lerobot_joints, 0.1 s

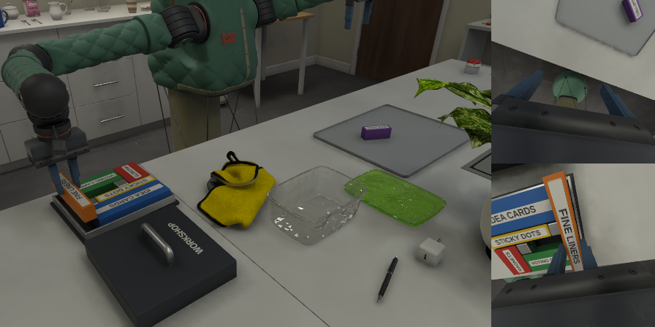R joints 126 96 -117 82 85 -98 -8, 538 -937 87, 0 0 -100, -9 -100 0, 26. L joints 114 41 -89 114 -67 97 -105, 634 97 306, 0 0 -100, 0 -100 0, 110. Torso joints 466. Base. Camera 1334 -1222 573, -59 64 -50, 73 68 0
{"right_j1.pos": 126.0, "right_j2.pos": 96.3, "right_j3.pos": -117.2, "right_j4.pos": 82.4, "right_j5.pos": 85.2, "right_j6.pos": -97.6, "right_j7.pos": -8.3, "right_grip.pos": 24, "left_j1.pos": 114.1, "left_j2.pos": 41.0, "left_j3.pos": -89.5, "left_j4.pos": 114.4, "left_j5.pos": -66.8, "left_j6.pos": 96.9, "left_j7.pos": -105.0, "left_grip.pos": 100, "t1.pos": 466.1, "forward.pos": 0.0, "left.pos": 0.0, "turn_left.pos": 0.0}

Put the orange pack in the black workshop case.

{"right_j1.pos": 125.3, "right_j2.pos": 96.5, "right_j3.pos": -117.5, "right_j4.pos": 82.6, "right_j5.pos": 85.4, "right_j6.pos": -96.5, "right_j7.pos": -8.2, "right_grip.pos": 0, "left_j1.pos": 114.1, "left_j2.pos": 41.0, "left_j3.pos": -89.5, "left_j4.pos": 114.4, "left_j5.pos": -66.8, "left_j6.pos": 96.9, "left_j7.pos": -105.0, "left_grip.pos": 100, "t1.pos": 466.1, "forward.pos": 0.0, "left.pos": 0.0, "turn_left.pos": 0.0}
